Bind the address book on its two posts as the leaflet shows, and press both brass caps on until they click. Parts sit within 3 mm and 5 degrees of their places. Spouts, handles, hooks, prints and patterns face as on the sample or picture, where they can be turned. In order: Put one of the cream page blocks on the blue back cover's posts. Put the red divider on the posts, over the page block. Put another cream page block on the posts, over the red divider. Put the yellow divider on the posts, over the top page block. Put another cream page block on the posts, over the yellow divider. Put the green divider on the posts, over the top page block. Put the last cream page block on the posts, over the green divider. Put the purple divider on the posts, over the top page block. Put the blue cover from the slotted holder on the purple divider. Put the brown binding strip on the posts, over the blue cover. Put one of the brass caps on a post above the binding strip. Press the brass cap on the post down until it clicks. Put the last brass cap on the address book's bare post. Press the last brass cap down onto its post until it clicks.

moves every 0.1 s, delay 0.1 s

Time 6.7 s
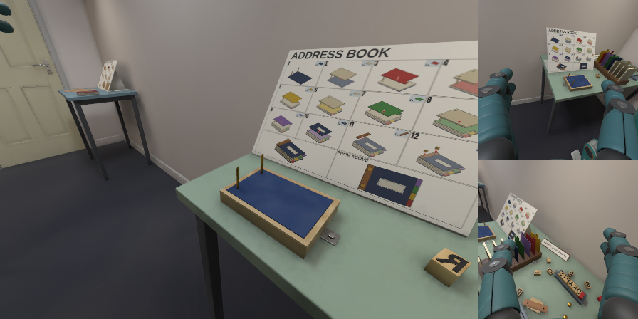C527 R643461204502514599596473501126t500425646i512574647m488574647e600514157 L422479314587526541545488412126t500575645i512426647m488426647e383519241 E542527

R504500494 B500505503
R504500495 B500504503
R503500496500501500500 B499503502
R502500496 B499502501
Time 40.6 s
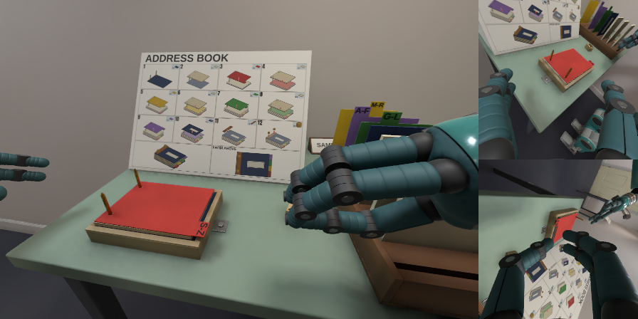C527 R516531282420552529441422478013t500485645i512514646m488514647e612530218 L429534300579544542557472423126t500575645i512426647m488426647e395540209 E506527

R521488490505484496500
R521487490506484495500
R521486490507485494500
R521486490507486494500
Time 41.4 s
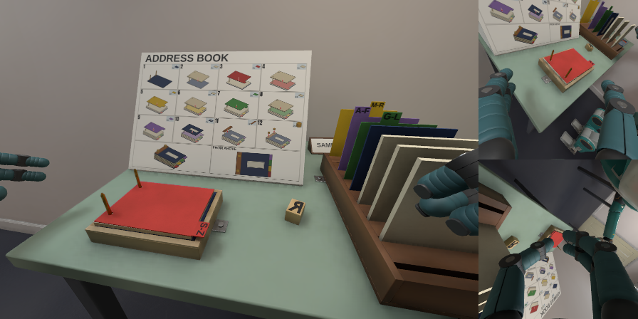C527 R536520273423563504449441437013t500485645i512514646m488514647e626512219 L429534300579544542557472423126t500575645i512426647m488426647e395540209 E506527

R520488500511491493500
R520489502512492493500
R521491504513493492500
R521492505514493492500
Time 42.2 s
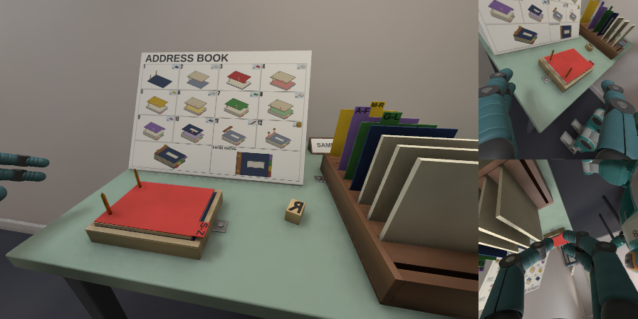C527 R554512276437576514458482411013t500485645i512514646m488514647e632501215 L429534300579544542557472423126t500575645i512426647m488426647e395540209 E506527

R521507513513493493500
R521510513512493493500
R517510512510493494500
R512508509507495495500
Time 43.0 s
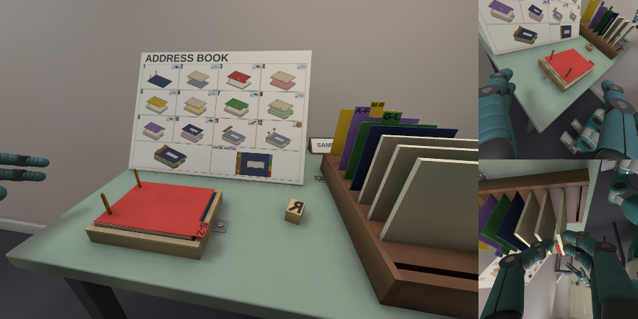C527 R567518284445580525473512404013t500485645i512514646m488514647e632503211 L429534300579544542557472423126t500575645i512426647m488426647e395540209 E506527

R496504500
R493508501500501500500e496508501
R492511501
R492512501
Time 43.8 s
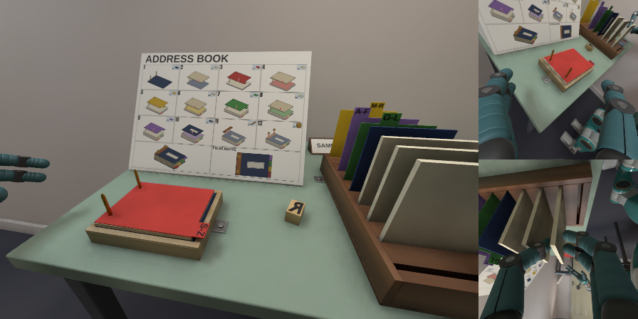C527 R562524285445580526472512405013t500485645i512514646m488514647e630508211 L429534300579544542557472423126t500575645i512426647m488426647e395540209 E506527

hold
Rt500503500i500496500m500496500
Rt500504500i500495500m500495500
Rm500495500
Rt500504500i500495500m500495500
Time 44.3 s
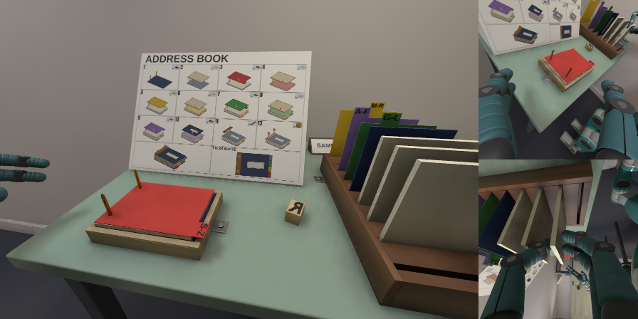C527 R562525285445580526472512405008t500487645i512512647m488512647e630508212 L429534300579544542557472423126t500575645i512426647m488426647e395540209 E506527

Rt500502500i500495500m500495500
Rt500499500i500498500m500500499
Rt500512495i500492496m500491496
Rt500524487i500483491m500482491
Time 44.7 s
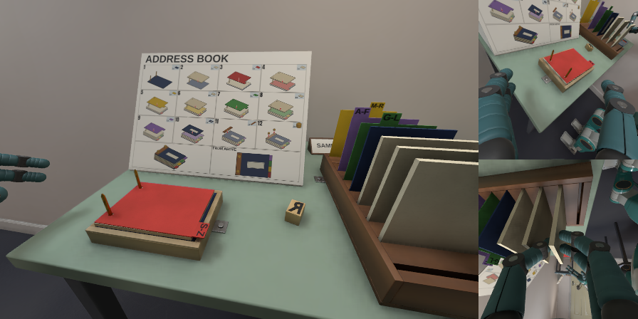C527 R562524285445580526472512405004t500487646i512508647m488509647e630508212 L429534300579544542557472423126t500575645i512426647m488426647e395540209 E506527

Rt500532480i500477487m500476487
Ri500477487m500476487
Ri500476487m500475487
hold
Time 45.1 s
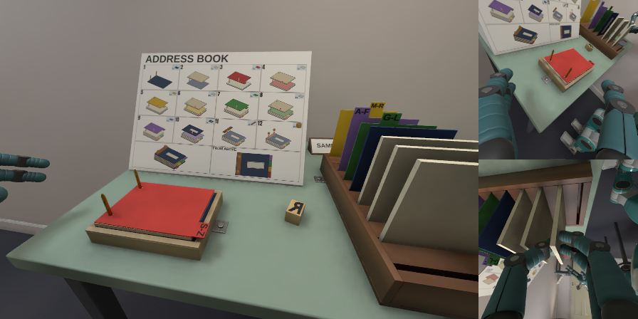C527 R562525285445580526472512405000t500491645i512508646m488508646e630508212 L429534300579544542557472423126t500575645i512426647m488426647e395540209 E506527

hold
hold
hold
hold
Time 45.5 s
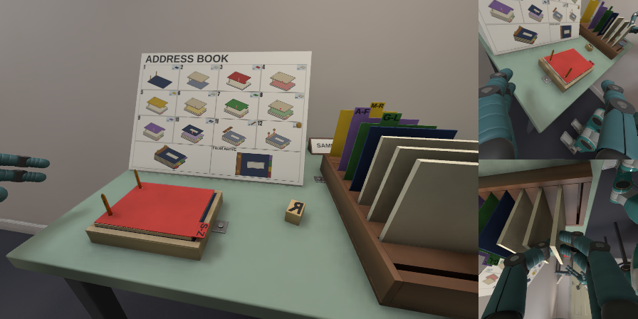C527 R562525285445580526472512405000t500490645i512507646m488507646e630508212 L429534300579544542557472423126t500575645i512426647m488426647e395540209 E506527

R500495500500500500500
R500489500499499500500
R501480501496497501500
R500473501493496502500
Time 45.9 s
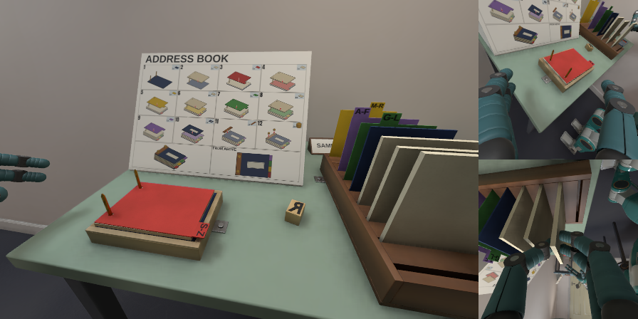C527 R562521285445580524474510404000t500490645i512507646m488507646e630507213 L429534300579544542557472423126t500575645i512426647m488426647e395540209 E506527

R498471500491497504500
R495473499490499507500
R490479498490503510500
R485486497491506511500t500528483i500475486m500474486
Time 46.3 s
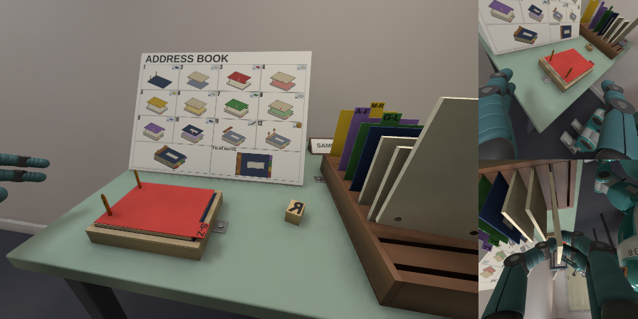C527 R560510284438578511477495403000t500492644i512508646m488508647e631500222 L429534300579544542557472423126t500575645i512426647m488426647e395540209 E506527

R482492498492508511500
R480496501492509511500
R478501503492509511500
R477503504493509511500
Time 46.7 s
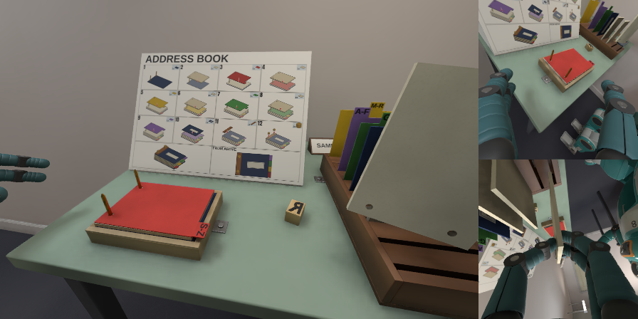C527 R552506284427568510467478408000t500492644i512508646m488508647e629503224 L429534300579544542557472423126t500575645i512426647m488426647e395540209 E506527

R476505504493509511500
R475505505493510510500
R474506505493510509500
R474506505493510509500
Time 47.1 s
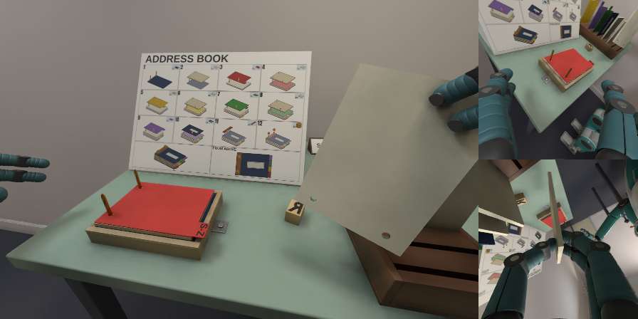C527 R541508286419557514459463416000t500492644i512508646m488508647e626510224 L429534300579544542557472423126t500575645i512426647m488426647e395540209 E506527

R473507506493510509500
R473507506493510508500
R472507506492511507500
R472508506492511506500t500527483i500475485m500474484
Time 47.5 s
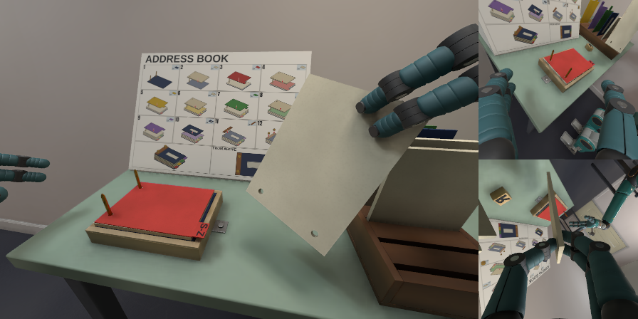C527 R529511289415549521453449428000t500492644i512508646m488508647e621516226 L429534300579544542557472423126t500575645i512426647m488426647e395540209 E506527

R472508507492510506500
R472508507491510505500
R472508507491510505500
R472508507491510505500
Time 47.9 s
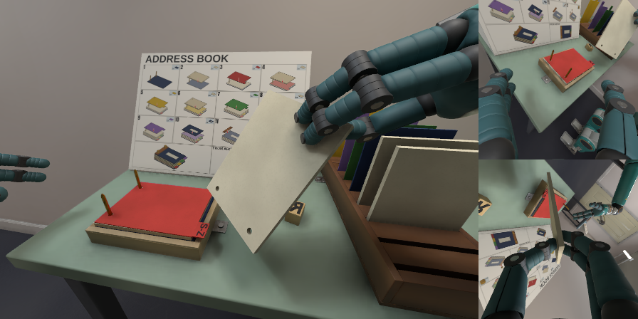C527 R517514292415546527447437443000t500492644i512508646m488508647e615522230 L429534300579544542557472423126t500575645i512426647m488426647e395540209 E506527

R473508506490510505500e475519510
R473507506490510506500
R473507506491509508500
R474507506492509509500
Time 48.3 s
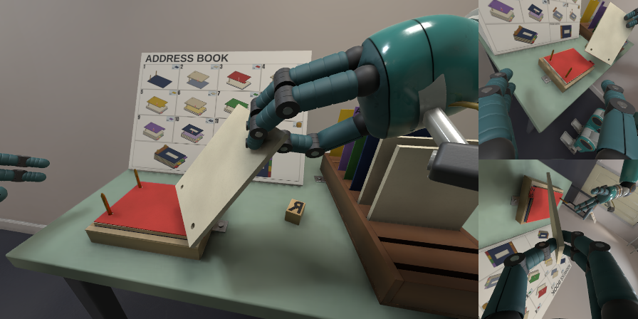C527 R506517295416544532446426459000t500492644i512508646m488508647e605530235 L429534300579544542557472423126t500575645i512426647m488426647e395540209 E506527

R475508505493510510500
R476508505494510512500
R478508504496510513500
R480508503497511513500
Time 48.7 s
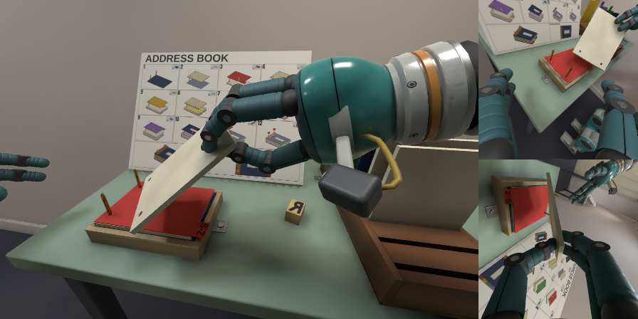C527 R494520298415533541456414477000t500492644i512508646m488508647e592539232 L429534300579544542557472423126t500575645i512426647m488426647e395540209 E506527

R482507502498511514500
R484505502499511514500t500526484i500474485
R485505501500512514500
R487505500500512514500
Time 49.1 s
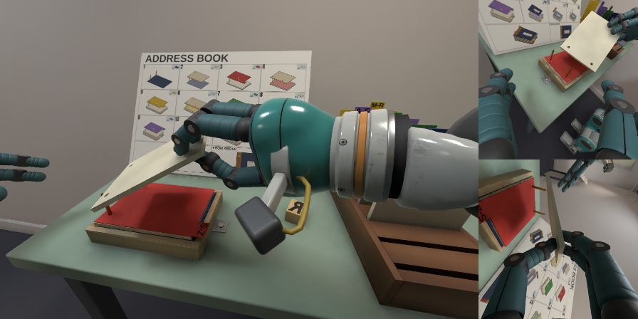C527 R486522300418517555471405485000t500492644i512508646m488508647e578548219 L429534300579544542557472423126t500575645i512426647m488426647e395540209 E506527

R489504499499512513500
R491504499499511511500
R493507499499509508500
R495511499498506506500
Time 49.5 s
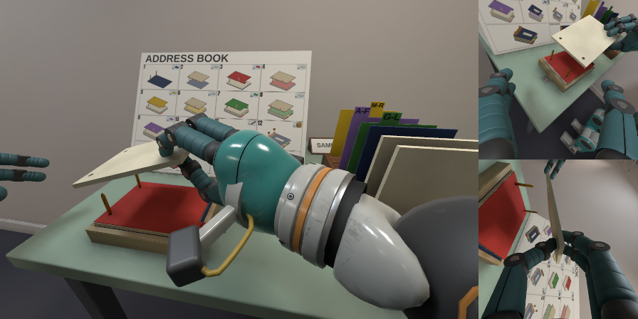C527 R482524300427503568486401490000t500492644i512508646m488508647e563552204 L429534300579544542557472423126t500575645i512426647m488426647e395540209 E506527

R497512500
R499510500500501501500
hold
hold
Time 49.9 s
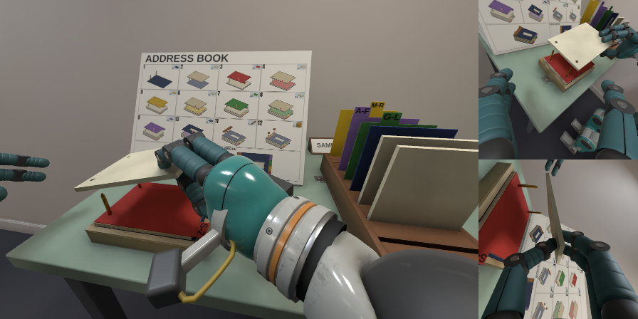C527 R481528300430502571490401492000t500492644i512508646m488508647e559552198 L429534300579544542557472423126t500575645i512426647m488426647e395540209 E506527

R501500500
hold
hold
R500503500500501501500
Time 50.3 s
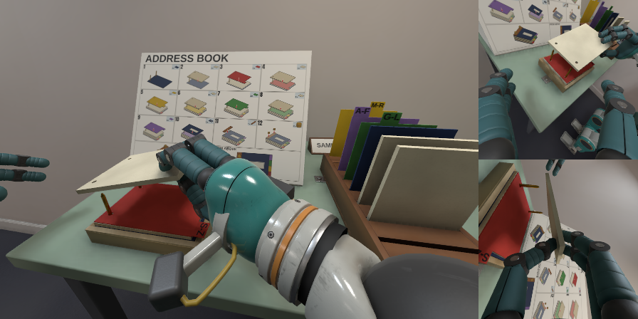C527 R481528300430502571490401492000t500492644i512508646m488508647e560552198 L429534300579544542557472423126t500575645i512426647m488426647e395540209 E506527

R501507500500502502500
R501510500500501502500
R501510500
R500509500
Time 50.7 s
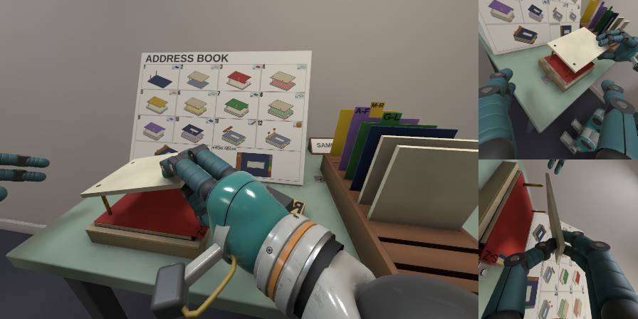C527 R482532300431500572492401492000t500492644i512508646m488508647e561552197 L429534300579544542557472423126t500575645i512426647m488426647e395540209 E506527

R499508500
R500507500t500525485i500474484m500473484
R501507500
hold
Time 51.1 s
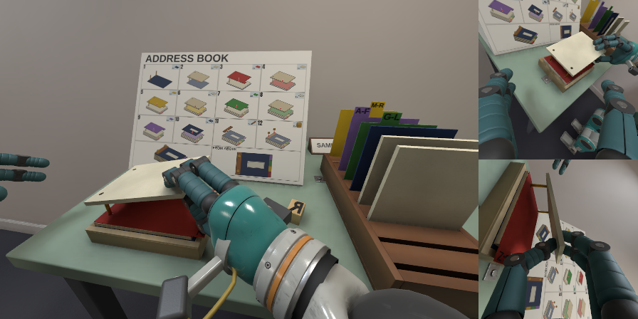C527 R482535300431500572492401492000t500492644i512508646m488508647e563552197 L429534300579544542557472423126t500575645i512426647m488426647e395540209 E506527

R500502500
hold
hold
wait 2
R500499500e505500503
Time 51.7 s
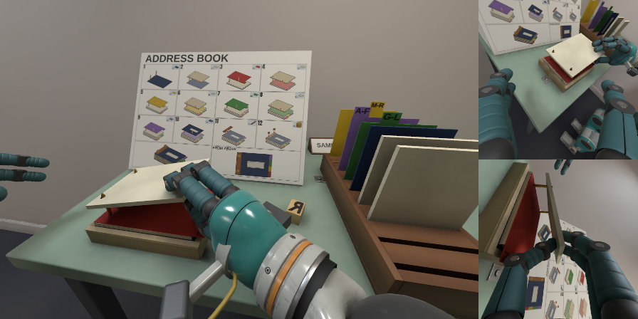C527 R482536300431500572492401492000t500492644i512508646m488508647e564552197 L429534300579544542557472423126t500575645i512426647m488426647e395540209 E506527

Rt500521489i500478488m500478487e508500505
R500499500499500498500t500508496i500491496m500491496
R499499500497501496500t500499500i500501500m500501500
R499500499493501493500t500498500i500502500m500502500
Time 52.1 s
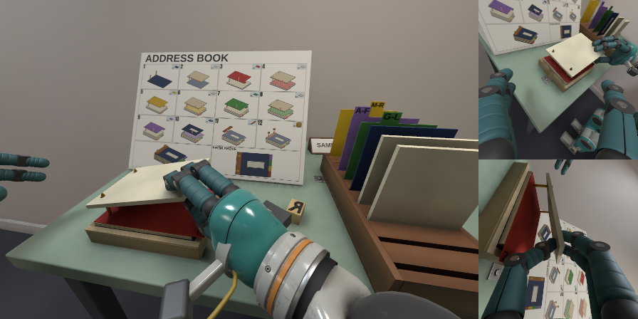C527 R482536300431501572490401493000t500491644i512508647m488508647e565552199 L429534300579544542557472423126t500575645i512426647m488426647e395540209 E506527

R500502499490502490500t500497500i500503500m500503500
R500505500488502489500t500497500i500503500m500503500
R499508501487502488500
R500508501487503487500i500502500
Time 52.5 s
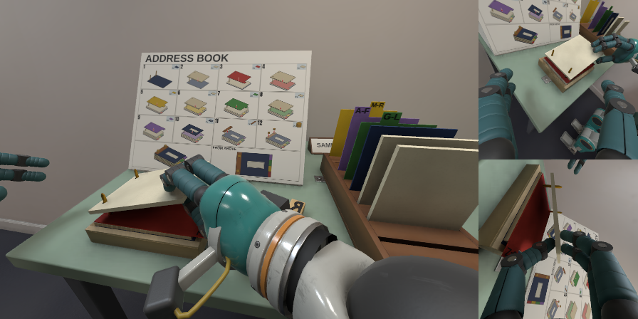C527 R481537300434520572478403506007t500487644i512511647m488511647e555552197 L429534300579544542557472423126t500575645i512426647m488426647e395540209 E506527

R501508500487503488500e484499515
R503507500489502490500t500500499e498500520
R507504500492501491500e501500517
R510501499494501493500e500500511
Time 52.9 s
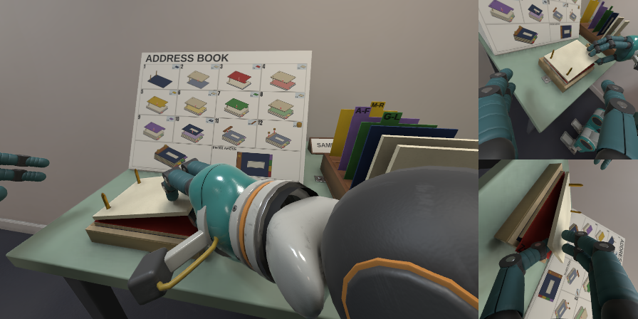C527 R482541300441542569464410523010t500486644i512513647m488513647e548552202 L429534300579544542557472423126t500575645i512426647m488426647e395540209 E506527

R511500498495501495500
R514497500497499496500t500501500
R516494503500496495500
R519490507502492494500t500501501i500501500m500502500
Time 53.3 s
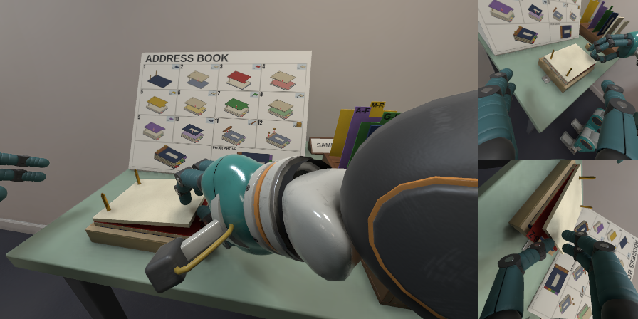C527 R487541300446553565455416531010t500486644i512513647m488513647e549552207 L429534300579544542557472423126t500575645i512426647m488426647e395540209 E506527

R521486510504489494500t500499501m500502499
R522483512506488494500
R523483512507487493500t500498501i500501500
R523483512506487493500
